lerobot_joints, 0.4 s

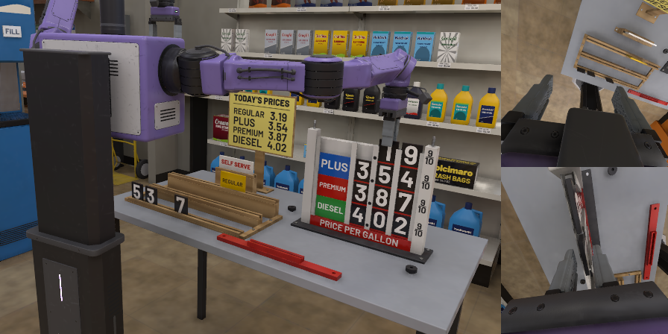R joints 102 87 82 70 -52 -116 -58, 426 -659 317, 0 0 -100, -98 18 0, 26. L joints 153 16 33 72 10 -112 61, 530 180 564, 0 0 -100, 0 -100 0, 94. Torso joints 821. Base. Camera -872 -810 558, 88 39 -26, 42 -91 4
{"right_j1.pos": 102.5, "right_j2.pos": 86.9, "right_j3.pos": 81.7, "right_j4.pos": 70.1, "right_j5.pos": -52.3, "right_j6.pos": -115.6, "right_j7.pos": -58.1, "right_grip.pos": 28, "left_j1.pos": 152.9, "left_j2.pos": 15.6, "left_j3.pos": 33.3, "left_j4.pos": 72.1, "left_j5.pos": 9.6, "left_j6.pos": -111.6, "left_j7.pos": 61.2, "left_grip.pos": 100, "t1.pos": 820.9, "forward.pos": 0.0, "left.pos": 0.0, "turn_left.pos": 0.0}

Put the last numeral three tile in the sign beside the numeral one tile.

{"right_j1.pos": 108.9, "right_j2.pos": 87.2, "right_j3.pos": 84.9, "right_j4.pos": 75.0, "right_j5.pos": -45.5, "right_j6.pos": -130.1, "right_j7.pos": -45.0, "right_grip.pos": 28, "left_j1.pos": 152.9, "left_j2.pos": 15.6, "left_j3.pos": 33.3, "left_j4.pos": 72.1, "left_j5.pos": 9.5, "left_j6.pos": -111.5, "left_j7.pos": 61.2, "left_grip.pos": 100, "t1.pos": 820.9, "forward.pos": 0.0, "left.pos": 0.0, "turn_left.pos": 0.0}
